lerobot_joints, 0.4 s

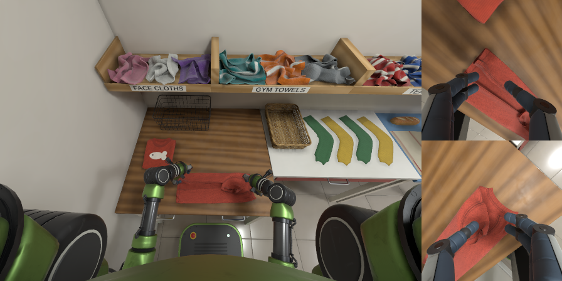R joints 12 -33 128 41 -63 109, 349 -205 881, 25 0 -97, -67 -72 -17, 44, tips 0 -31 146, 12 30 147, -12 30 147. L joints -4 -22 122 33 -64 126, 397 143 878, 16 -4 -99, 63 -77 13, 44, tips 0 31 146, 12 -30 147, -12 -30 147. Torso joints 687. Base. Head 0 57. Camera 101 0 1680, 54 0 -84, 0 -100 0
{"right_j1.pos": 12.2, "right_j2.pos": -33.2, "right_j3.pos": 127.9, "right_j4.pos": 41.0, "right_j5.pos": -63.0, "right_j6.pos": 109.0, "right_grip.pos": 35, "right_thumb_x.pos": 0.0, "right_thumb_y.pos": -31.2, "right_thumb_z.pos": 145.7, "right_index_x.pos": 11.5, "right_index_y.pos": 29.8, "right_index_z.pos": 146.9, "right_middle_x.pos": -11.5, "right_middle_y.pos": 29.8, "right_middle_z.pos": 146.8, "left_j1.pos": -3.7, "left_j2.pos": -22.2, "left_j3.pos": 122.1, "left_j4.pos": 32.7, "left_j5.pos": -64.2, "left_j6.pos": 126.4, "left_grip.pos": 35, "left_thumb_x.pos": 0.0, "left_thumb_y.pos": 30.9, "left_thumb_z.pos": 145.5, "left_index_x.pos": 11.5, "left_index_y.pos": -29.9, "left_index_z.pos": 146.8, "left_middle_x.pos": -11.5, "left_middle_y.pos": -30.2, "left_middle_z.pos": 147.1, "t1.pos": 687.3, "forward.pos": 0.0, "left.pos": 0.0, "turn_left.pos": 0.0, "pan.pos": 0.0, "tilt.pos": 57.2}

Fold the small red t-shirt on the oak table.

{"right_j1.pos": 12.1, "right_j2.pos": -33.0, "right_j3.pos": 127.8, "right_j4.pos": 40.8, "right_j5.pos": -63.0, "right_j6.pos": 109.3, "right_grip.pos": 34, "right_thumb_x.pos": 0.0, "right_thumb_y.pos": -28.7, "right_thumb_z.pos": 145.6, "right_index_x.pos": 11.5, "right_index_y.pos": 27.3, "right_index_z.pos": 146.9, "right_middle_x.pos": -11.5, "right_middle_y.pos": 27.3, "right_middle_z.pos": 146.8, "left_j1.pos": -4.0, "left_j2.pos": -21.6, "left_j3.pos": 122.1, "left_j4.pos": 32.9, "left_j5.pos": -66.2, "left_j6.pos": 125.8, "left_grip.pos": 34, "left_thumb_x.pos": 0.0, "left_thumb_y.pos": 29.0, "left_thumb_z.pos": 145.5, "left_index_x.pos": 11.5, "left_index_y.pos": -27.5, "left_index_z.pos": 146.8, "left_middle_x.pos": -11.5, "left_middle_y.pos": -27.8, "left_middle_z.pos": 147.1, "t1.pos": 687.3, "forward.pos": 0.0, "left.pos": 0.0, "turn_left.pos": 0.0, "pan.pos": 0.0, "tilt.pos": 57.2}
